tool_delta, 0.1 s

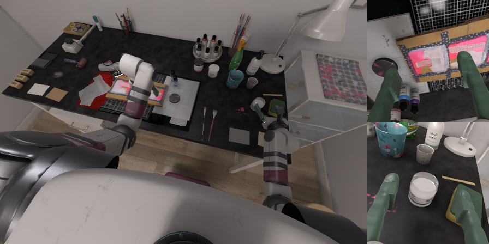R 403 580 356, 7 32 94, 100 0 -8, 79. L -178 550 432, -1 97 25, -99 -5 15, 80. Camera 675, 0 90 44, 100 0 0

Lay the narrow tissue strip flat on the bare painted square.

done
